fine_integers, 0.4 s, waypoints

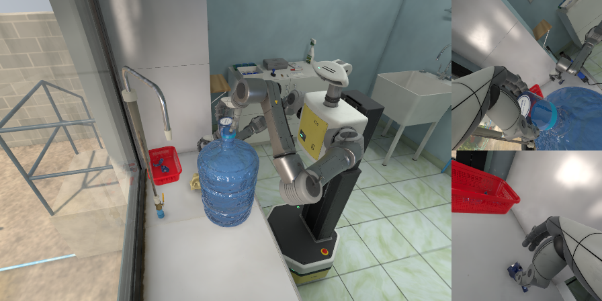R 620 -369 59, 19 -3 -98, 71 -69 16, 51, tips 13 17 134, 26 84 136, 7 85 135, -11 43 72. L 573 80 537, 18 -9 -98, -20 97 -13, 66, tips 12 -9 134, 25 -90 135, 6 -92 135, -11 -87 131. Camera 771 888 1044, -18 -77 -61, -97 23 0
62018,-36906,5872,27879,11875,2526,5147,1305,1683,13395,2574,8440,13551,682,8461,13501,-1083,4349,7151,57304,8035,53724,-3142,29486,-1617,6570,1174,-887,13401,2497,-8960,13540,559,-9193,13510,-1107,-8728,13144

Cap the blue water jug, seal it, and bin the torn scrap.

62188,-37251,5261,28274,11567,2179,5153,1287,1664,13376,2571,8435,13554,680,8466,13497,-1084,4416,7158,56632,7869,53181,-2978,28735,-1426,5067,976,-2192,13297,2489,-8218,13521,540,-8810,13453,-1094,-8586,13134
